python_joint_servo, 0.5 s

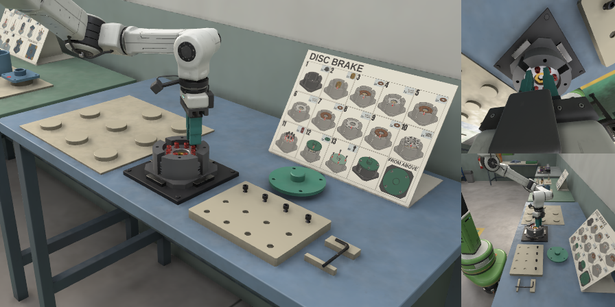R joints -36 57 94 108 -57 -97 -41, 679 -168 97, 0 0 -100, -50 -87 0, 22. Torso joints 566. Base. Camera -156 -1061 641, 66 61 -43, 69 -73 3
arm.servo_j([-0.636, 0.991, 1.641, 1.880, -0.994, -1.685, -0.708])
arm.gripper.move(0.022)
torso.move(0.566)
base.move(0.000, 0.000, 0.000)

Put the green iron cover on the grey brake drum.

arm.servo_j([-0.626, 1.015, 1.597, 1.913, -1.034, -1.733, -0.727])
